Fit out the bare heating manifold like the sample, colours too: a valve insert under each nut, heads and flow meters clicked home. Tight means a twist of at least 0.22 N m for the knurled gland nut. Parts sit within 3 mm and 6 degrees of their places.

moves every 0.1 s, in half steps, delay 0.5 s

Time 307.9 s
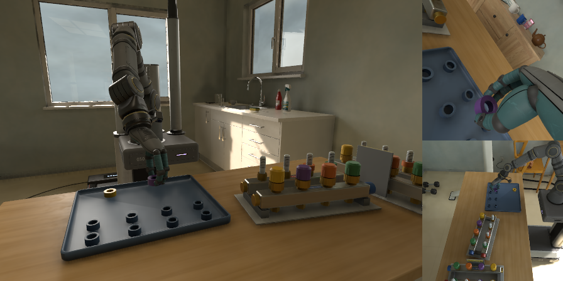C512 R472549383500600500563500423025t513519604i520556606m505557605e431461463

R636474550
R638476552500506498500
R638478552
R638482552500506498500
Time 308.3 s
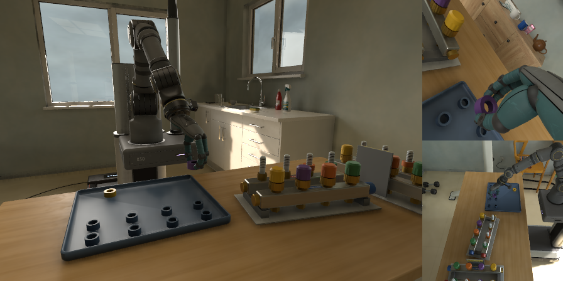C512 R496542392500600500561500421025t513519604i520556605m505557605e445458472

R638486552
R636494552500504500500
R630500549500504500500
R611510543
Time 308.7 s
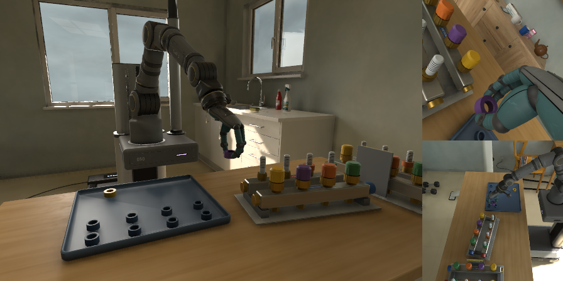C512 R515539399500600500559500419025t513519604i520556605m505557605e453458475

R584518532
R552520521
hold
R508506503
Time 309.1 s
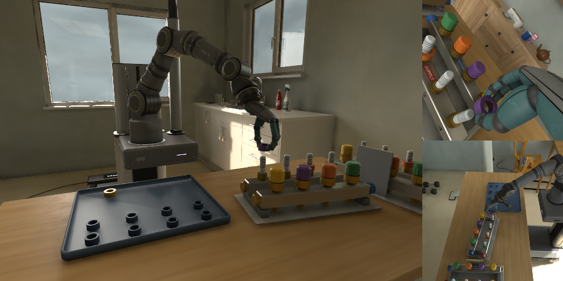C512 R537537408500600500557500418025t513519604i520556605m505557605e465463478

hold
hold
hold
hold
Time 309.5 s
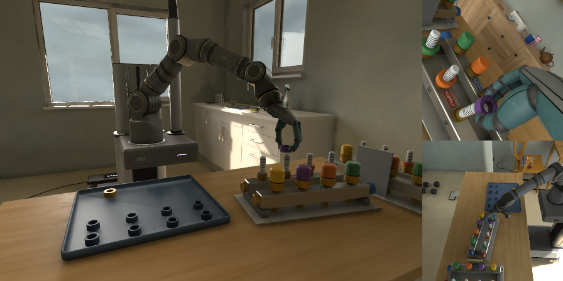C512 R551539413500600500556500417025t513519604i520556605m505557605e474469480

hold
R496498498
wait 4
R498504498
R498510500
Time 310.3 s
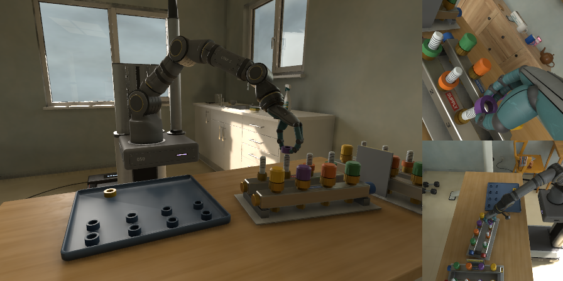C512 R551540413500600500556500417025t513519604i520556605m505557605e475470480

R498516500
R498520500
R498526500
R498530498
R498534498
R498536498
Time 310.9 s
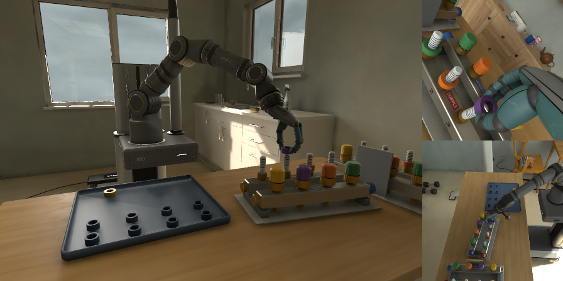C512 R551541413500600500556500417025t513519604i520556605m505557605e475470480

R498536500
R498534500
R498528498t500513497
R498522498
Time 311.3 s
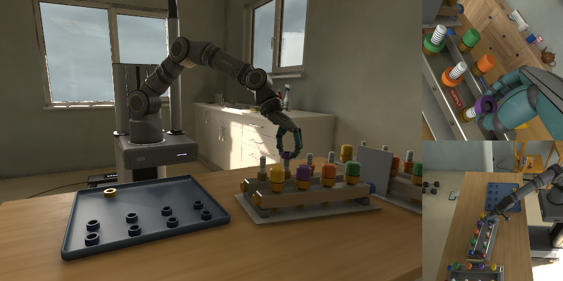C512 R551545413500600500556500417025t513519604i520556605m505557605e477471479

hold
hold
hold
hold
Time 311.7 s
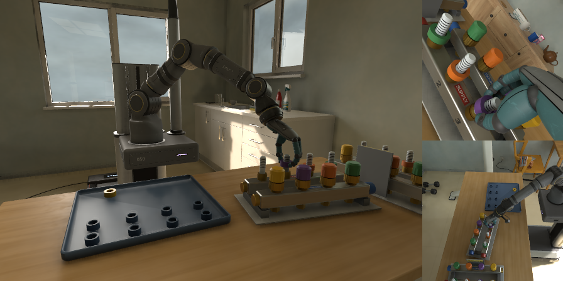C512 R551551413500600500556500417025t513519604i520556605m505558605e478473479

Rt500507499i500497499m500497499
Rt500499500i500499500m500499500
Ri500501500m500501500
R498492498t500499500i500502500m500502500
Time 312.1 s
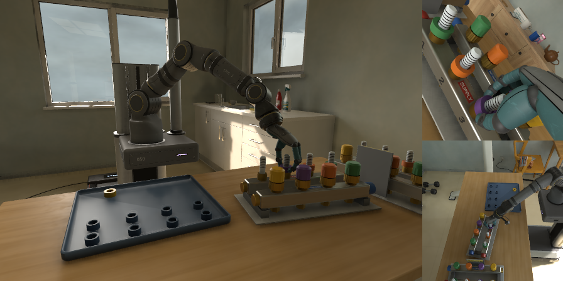C512 R551553413500600500556500417025t513519604i520556605m505558605e479474479

R498468500t500498500i500503500m500502500
R496438498t500497500i500503500m500503500
R486408499t500492500i500510500m500508500
R470396499500498500500i500510500m500509500
R434414499500494500500
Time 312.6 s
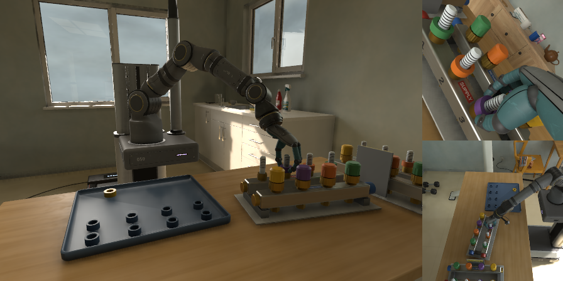C512 R551553413500600500556500417028t512518604i520558606m505559606e479474479

R397444498500490500500
R369472497500486500500
R357488497500484500500
R355496499502482500500
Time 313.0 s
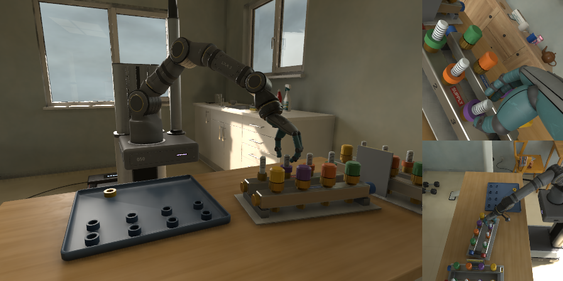C512 R550544413500600500556500417038t512513604i520564606m505564606e476471479

R355500497502482502500
R355504497500482502500
R355506497500482502500
R355510497500480502500
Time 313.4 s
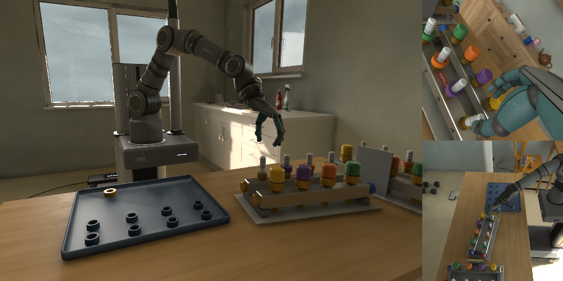C512 R532534413501600499561499421047t512510604i520569606m505569606e460459482

R355512497500478500500
R357516497500478500500
R357518497500478500500
R359522496500478500500
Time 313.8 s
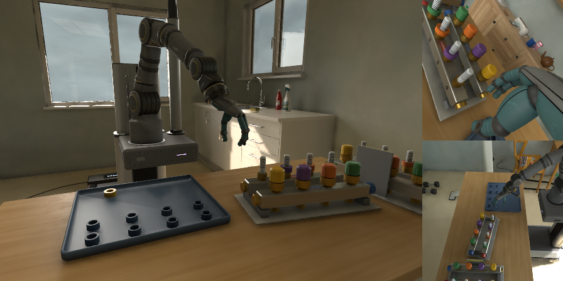C512 R509535413500600500569500428047t512509604i520569606m505569606e445453485

R359524496500478500500
R361530496500478500500
R361534496500478502500
R363542498500478502500
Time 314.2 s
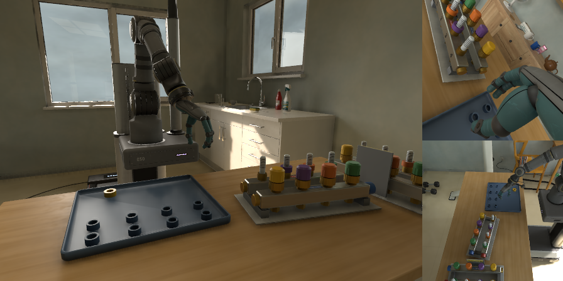C512 R488537413500600500576500435047t512509604i520569606m505569606e438451488

R365550498500480502500
R369560497500482500500e487520435
R377570497500482500500
R393584497500484502500
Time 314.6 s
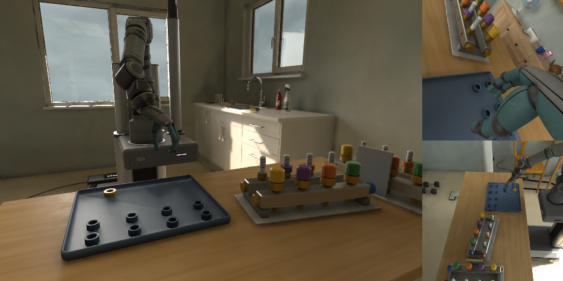C512 R466541412501600500583499444047t512509604i520569606m505569606e434451489

R413590497500486502500
R441586498500490502500
R468572501500492500500
R486546499
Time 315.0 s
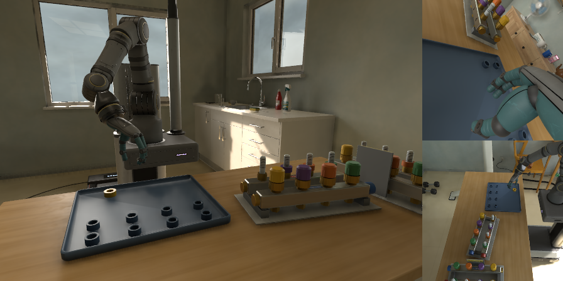C512 R444549412501600500589499454047t512509604i520569606m505569606e432452482

R496524500
hold
hold
hold
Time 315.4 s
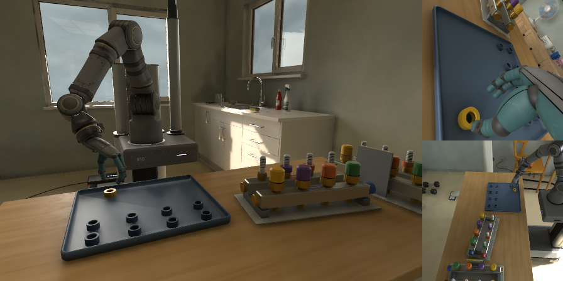C512 R431563411501600500592500461047t512509604i520569606m505569606e429458468

hold
hold
hold
R502500500
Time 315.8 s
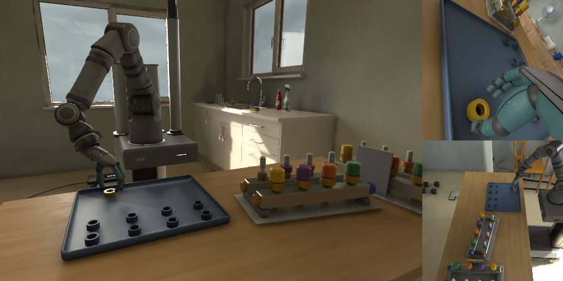C512 R430567412501600500593499462047t512509604i520569606m505569606e427461464

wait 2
R500514500t500506500i500496500m500495500
R498528500
R498528500i500495500m500495500
Rt500504500i500495500m500494500
Rt500504500i500494500m500494500
Rt500504500i500494500m500494500
Rt500504500i500494500m500494500
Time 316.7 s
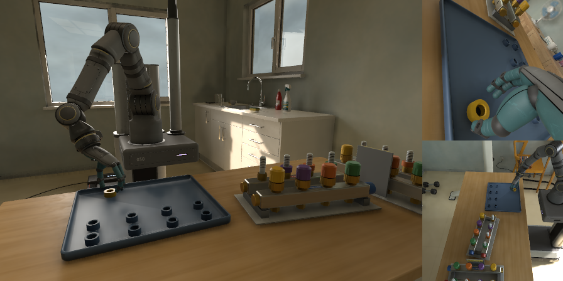C512 R430568412500600500593500462043t512512604i520568606m505567606e427462463

Rt500504500i500494500m500494500
Rt500499500i500494500m500499500
R500496500t500503500i500498500m500498499
R500472500t501509498i499497499m500496498
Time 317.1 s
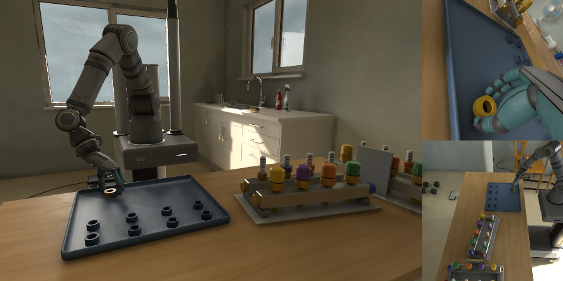C512 R430571412500600500592500462031t513517604i520561606m505560606e427463461

R500448500t501515497i499496498m500494498
R500448500t501512497m500495498
R500466500i499494498m500494498
Rt501511498
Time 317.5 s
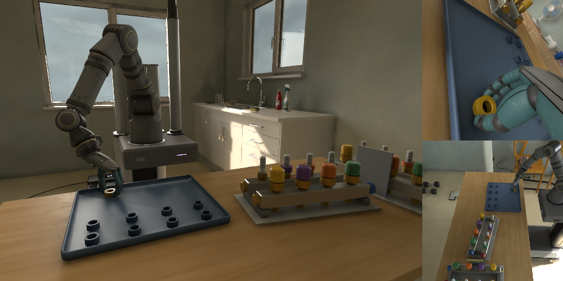C512 R430571412500600500592500462028t512516605i520556606m505557606e427463461

hold
hold
R524478498
R552458497
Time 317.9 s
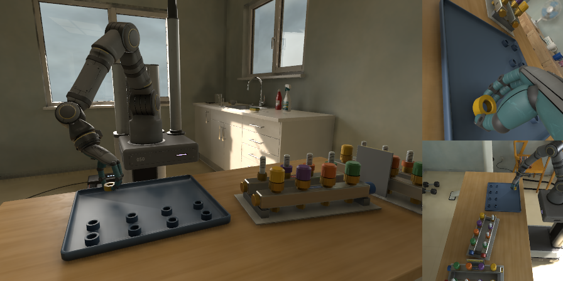C512 R430565412500600500593500462026t513519604i520557605m505557606e428460465

R590440497500498502500
R614436496
R632440496500496500500
R640446496
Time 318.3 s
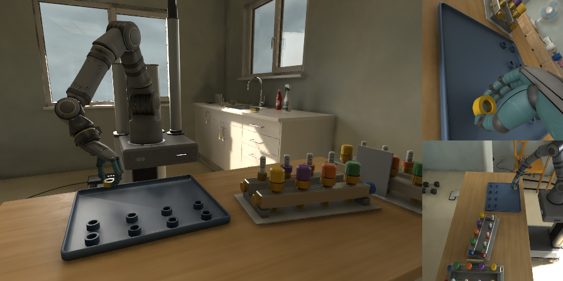C512 R430564412500600500592500462026t513518604i520557605m505557605e428460466

R644452495500496498500
R646456495
R648460497500496498500
R648466497
